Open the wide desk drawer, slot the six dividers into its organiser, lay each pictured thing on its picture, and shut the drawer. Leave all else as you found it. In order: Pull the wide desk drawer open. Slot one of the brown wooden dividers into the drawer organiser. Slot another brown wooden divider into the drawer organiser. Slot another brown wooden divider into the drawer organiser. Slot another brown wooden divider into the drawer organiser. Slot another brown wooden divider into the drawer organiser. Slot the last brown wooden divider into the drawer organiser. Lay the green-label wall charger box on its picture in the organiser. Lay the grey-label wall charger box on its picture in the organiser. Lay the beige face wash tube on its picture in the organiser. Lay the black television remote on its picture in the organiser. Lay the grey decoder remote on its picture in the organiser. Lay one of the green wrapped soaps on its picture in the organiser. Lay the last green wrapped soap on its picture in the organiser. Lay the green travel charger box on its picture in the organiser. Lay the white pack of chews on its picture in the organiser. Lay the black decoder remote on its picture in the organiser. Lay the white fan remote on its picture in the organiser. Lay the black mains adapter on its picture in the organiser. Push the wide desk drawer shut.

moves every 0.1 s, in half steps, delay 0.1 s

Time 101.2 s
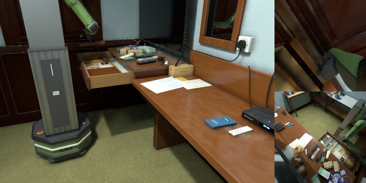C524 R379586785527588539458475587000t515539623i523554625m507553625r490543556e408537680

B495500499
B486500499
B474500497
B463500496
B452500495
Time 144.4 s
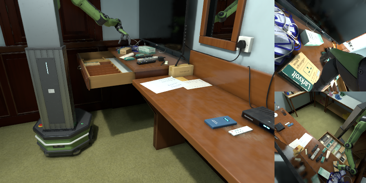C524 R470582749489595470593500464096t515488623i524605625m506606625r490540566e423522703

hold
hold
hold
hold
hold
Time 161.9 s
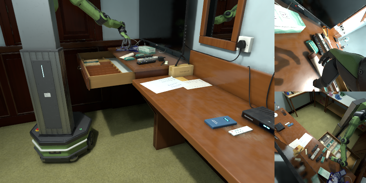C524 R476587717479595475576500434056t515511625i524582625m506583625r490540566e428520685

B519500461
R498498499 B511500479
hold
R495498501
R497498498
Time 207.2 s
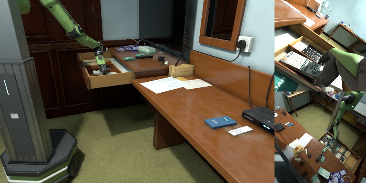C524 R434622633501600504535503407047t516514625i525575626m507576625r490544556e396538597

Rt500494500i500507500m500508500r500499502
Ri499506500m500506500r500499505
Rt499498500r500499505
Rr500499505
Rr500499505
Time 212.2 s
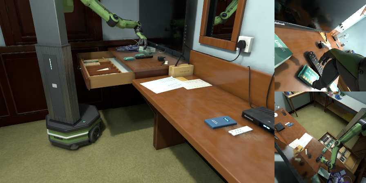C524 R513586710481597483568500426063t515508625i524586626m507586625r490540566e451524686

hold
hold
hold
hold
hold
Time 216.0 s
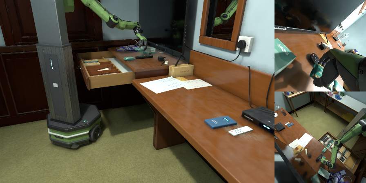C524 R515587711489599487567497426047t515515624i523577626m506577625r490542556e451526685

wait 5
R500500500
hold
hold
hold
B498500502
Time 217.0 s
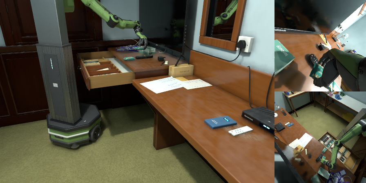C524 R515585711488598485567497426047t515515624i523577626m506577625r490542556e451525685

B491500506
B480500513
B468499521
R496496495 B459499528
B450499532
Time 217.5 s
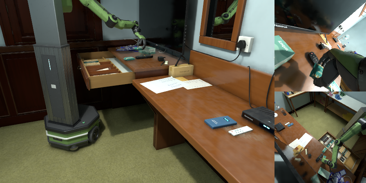C524 R508586710489598485572497430047t515515624i523577626m506577625r490542556e446525680

B443498536
B437498542
B433497544
R498498499 B431497544
B429497546
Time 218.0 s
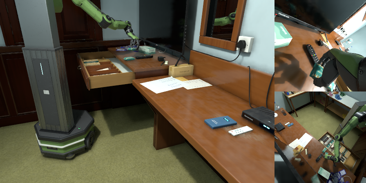C524 R494585703491598484580497440047t515515624i523577626m506577625r490542556e438525667

B430497545
B433497543
B438498540
B444498535
B451498532
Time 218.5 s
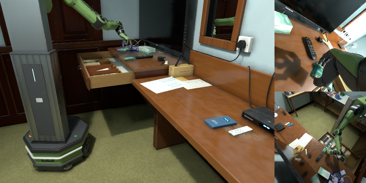C524 R478585693494598483588497453047t515515624i523577626m506577625r490542556e428525648

B461499526
B470499518
B481499512
R502502501
hold
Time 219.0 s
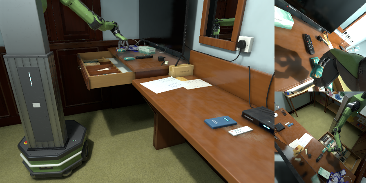C524 R471585687495598482592497460047t515515624i523577626m506577625r490542556e424525637

R501500503
hold
hold
R499498497
hold
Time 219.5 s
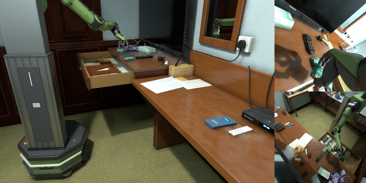C524 R472585687495598482592497460047t515515624i523577626m506577625r490542556e424525637

hold
R491500492503508495500 B500500500
R482500483507516488500
R471502471514526480500
R463504464518532478500
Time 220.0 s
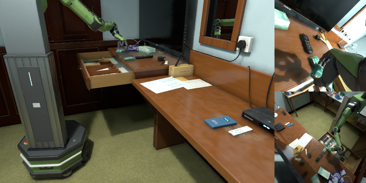C524 R469586685500599486588494453047t515515624i523577626m506577625r490542556e424527635

R458510457519534476500
R458516452520534477500
R458528450519536479500
R459540448520538482500
R460552446521538484500
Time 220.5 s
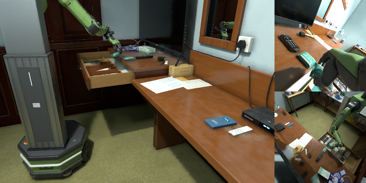C524 R460590674518598501567489427047t515515624i523577626m506577625r490542556e423533621

R461562445521538484500
R462566443520538486500
R463564444516536489500
R474558462510526494500
R484548479504516500500
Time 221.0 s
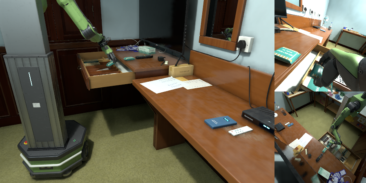C524 R451606659532594509539496408047t515515624i523577626m506577625r490542556e416540611

R494528494
hold
hold
Rt500521496i499489498m500489497r500501500
hold
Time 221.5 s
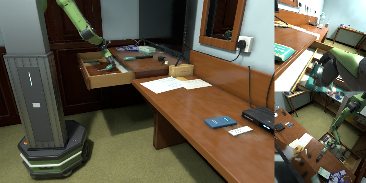C524 R450611658532594509535497406047t515515624i523577626m506577625r490542556e413541611

hold
R498510503501500503500
R496522502500500504500
R496528502499500506500
R497528501499500506500
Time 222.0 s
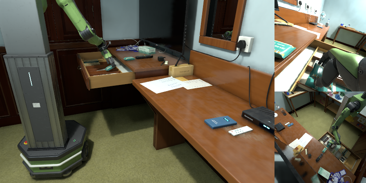C524 R449614658530595509535497406047t514515624i523577625m506577625r490543556e412542612

R500528500499500506500
R500526500
R502524501500500504500
R501522503498500503500
R500512500498500503500t502521496
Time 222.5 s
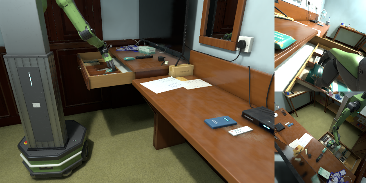C524 R449621658526596507535498406047t514515624i523577625m506577625r490543556e410542616

R498504499
hold
hold
Rt501511499i500495499m500494499
Rt499500500i500499500m500499500
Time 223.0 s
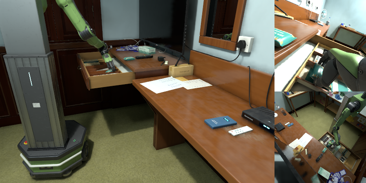C524 R449622658525597507535498406047t514515624i523577625m506577625r490543556e409542618

Rt500499500i500501500m500501500
Rt500498500i500503500m500503500
Rt500497500i500504500m500504500
Rt500495500i500506500m500506500r500499502
Rt501497500r500498506
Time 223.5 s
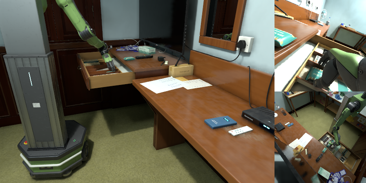C524 R449622658525597507535498406054t514511624i523581625m506580626r490543556e409542618

Rm500505500r500497507
Rr500499506
Rm500503500r500500504
R500490500501500498500m500501500r500500503
R499468502501500494500m500499500
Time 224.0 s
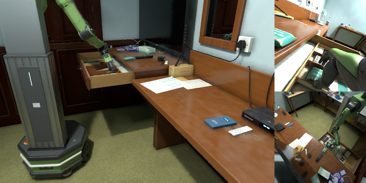C524 R449622658525597507535497406061t515509624i523584625m506586625r490540565e409542618

R501444503503500490500
R507426504505498487500
R524416514507494483500t500499500i500501500m500501500
R546412529509490484500m500501500
R559410542510486483500t500498500i500502500
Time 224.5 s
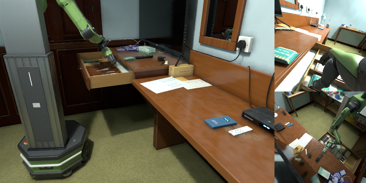C524 R454603662536592513538499408062t515508624i523585625m506586625r490540566e417539610

R560410544512484484500m500501500
R555410544512484484500t500498500i500502500m500502500
R549408543510484483500
R539416537509484484500
R528436528507488488500
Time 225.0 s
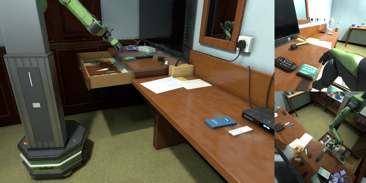C524 R467581673545585527550500413066t515507624i524587625m506587625r490540566e427531611

R516460516504492493500
R508480507
hold
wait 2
R500500500500500500500
B501500499
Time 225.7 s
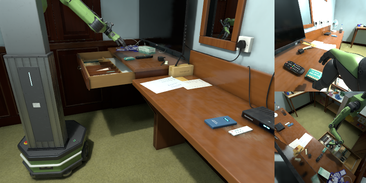C524 R470574676548582531554500416066t515506624i524587625m506587625r490540566e432527611

B507500489
B518500474
R500502500 B526499462
B525499464
R501502503 B515500479
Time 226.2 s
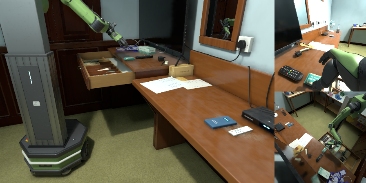C524 R478574672550582526546500411066t515506624i524587625m506587625r490540566e433527610

R498498499
hold
hold
hold
hold
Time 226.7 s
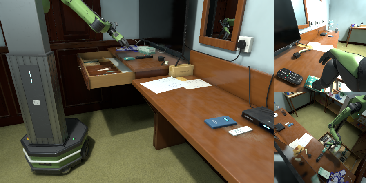C524 R478574671550582526546500411066t515506624i524587625m506587625r490540566e434527610

hold
hold
R501524498497500505500
R504552500493500512500
R505576503490498517500
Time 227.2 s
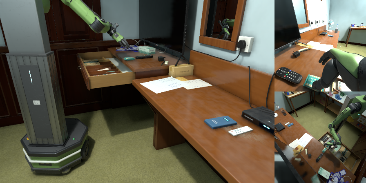C524 R478578671548584525546500411066t515506624i524587625m506587625r490540566e433528611

R508584502491498520500
R506582501491498520500
R504568500493498517500
R502552501495498513500
R502536501495498509500
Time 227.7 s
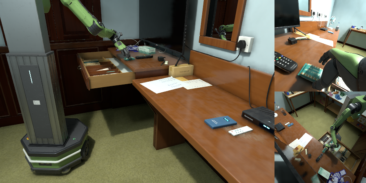C524 R480599672533593518547500412066t515506624i524587625m506587625r490540566e426533620

R500518500497500505500
R499506502
hold
Rt500504500i500496500m500496500
Rt500505500i500495500m500495500
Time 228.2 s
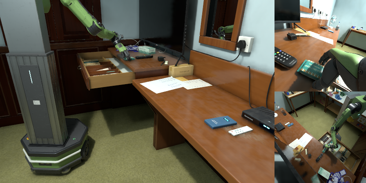C524 R480601672530594516547500412065t515507624i524586625m506587625r490540566e425534622

Rm500495500
Rt500504500i500495500m500495500
Rt500504500i500495500m500495500
Rt500504500i500495500m500495500
Rt500504500i500495500m500495500
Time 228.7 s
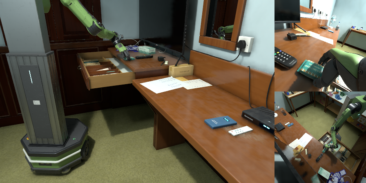C524 R480601672530594516547500412051t515513624i523579626m506579626r490540566e425534622

Rt500499500i500499500m500499500
Rt500508499i500497499m500497499r500500499
Rt501516498i500494499m500494498r500500497
Rt501522496i499491498m500491497
Ri499491499r500500497
Rt502521497i499489499m499489498r500500497
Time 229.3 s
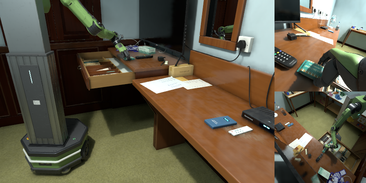C524 R480601672530594516547500412047t515515624i524577625m507577625r490540563e425534622

hold
Rr500500497
R498498499
R498480499500500496500t501521496r500501497
R498456499503500490500
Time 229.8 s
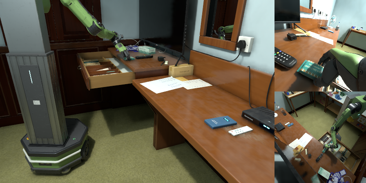C524 R479601672531594516547500412047t515515624i524577626m506577625r490540559e425534622

R498430499505500484500
R496416500507502481500i499494498m501488496r500501499
R486410504511500481500
R471418511514498485500
R440448520517496494500i499495500r500501499
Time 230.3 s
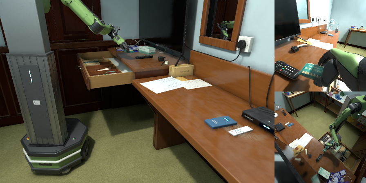C524 R477579673545586524547500412044t515516624i524573624m506577625r490542557e431529613

R411480529520494505500
R394500531522494513500
R390504533525494517500
R387504531524496519500
R389504528523498520500
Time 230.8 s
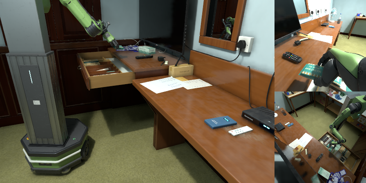C524 R454577680536584541550520416044t515517624i523573625m506578625r490543556e425535610

R403520527516506523500
R422542526505512524500
R450566522489516523500
R474584517476518521500
R487588511470518520500
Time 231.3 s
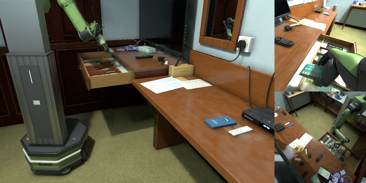C524 R433587686523588541537531413044t515517624i523573625m506578625r490543556e411544615

R488580505468514519500
R485560498473510514500
R484538495481508512500
R490518497490504506500
hold
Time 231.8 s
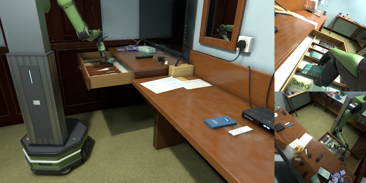C524 R430604685514597518524514404044t515517624i523573625m506578625r490543556e403544630

hold
hold
R502504501495502501500
R502510504491506504500
R501512505485510505500
R501510503483510506500
